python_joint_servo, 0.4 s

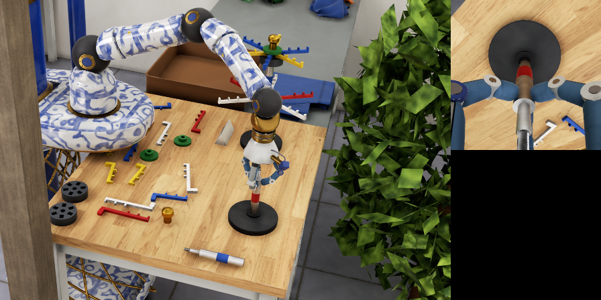R joints -10 63 -55 70 50 71 113, 614 -170 124, 0 0 -100, -92 -38 0, 17, tips 0 -17 132, 12 7 132, -16 8 132. Torso joints 587. Base. Camera 830 -1543 1132, -18 82 -55, 96 27 7
arm.servo_j([-0.182, 1.098, -0.953, 1.228, 0.876, 1.231, 1.980])
arm.gripper.move(0.017)
arm.move_thumb(0.000, -0.017, 0.132)
arm.move_index(0.012, 0.007, 0.132)
arm.move_middle(-0.016, 0.008, 0.132)
torso.move(0.587)
base.move(0.000, 0.000, 0.000)

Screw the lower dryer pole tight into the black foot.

arm.servo_j([-0.221, 1.158, -1.081, 1.224, 0.990, 1.297, 2.791])
arm.gripper.move(0.002)
arm.move_thumb(0.000, -0.010, 0.127)
arm.move_index(0.003, 0.004, 0.125)
arm.move_middle(-0.005, 0.004, 0.125)
torso.move(0.586)
